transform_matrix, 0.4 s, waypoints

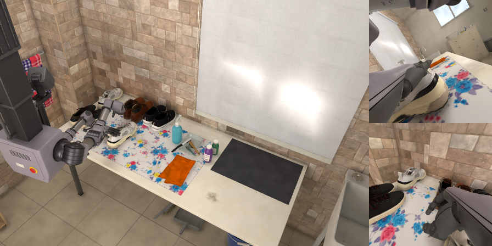R 734 -12 883, -7 45 -89, 100 4 -6, 9, tips 15 30 124, 22 64 126, 5 44 71, -11 39 63, -27 38 56. L 553 -59 788, -12 -48 -87, -4 88 -48, 33, tips 56 -104 74, 31 -149 89, 5 -153 102, -20 -144 98, -45 -124 83. Base. Camera -801 -1124 2333, 73 25 -64, 35 -94 2
right matrix: -0.002 0.997 -0.074 0.734 0.891 0.035 0.453 -0.012 0.454 -0.065 -0.889 0.883; gripper: 0.009; thumb: 0.015 0.030 0.124; index: 0.022 0.064 0.126; middle: 0.005 0.044 0.071; ring: -0.011 0.039 0.063; little: -0.027 0.038 0.056
left matrix: -0.992 -0.042 -0.116 0.553 0.019 0.876 -0.482 -0.059 0.122 -0.480 -0.869 0.788; gripper: 0.033; thumb: 0.056 -0.104 0.074; index: 0.031 -0.149 0.089; middle: 0.005 -0.153 0.102; ring: -0.020 -0.144 0.098; little: -0.045 -0.124 0.083
base: 0.000 0.000 0.000

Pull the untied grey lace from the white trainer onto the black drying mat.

right matrix: -0.055 0.998 0.032 0.742 0.895 0.035 0.445 -0.018 0.443 0.053 -0.895 0.888; gripper: 0.017; thumb: 0.015 0.025 0.125; index: 0.022 0.069 0.126; middle: 0.005 0.044 0.074; ring: -0.012 0.040 0.066; little: -0.027 0.038 0.058
left matrix: -0.985 -0.055 -0.163 0.545 0.022 0.899 -0.437 -0.056 0.171 -0.434 -0.885 0.773; gripper: 0.029; thumb: 0.051 -0.106 0.073; index: 0.024 -0.148 0.088; middle: 0.005 -0.153 0.103; ring: -0.012 -0.134 0.108; little: -0.043 -0.126 0.079
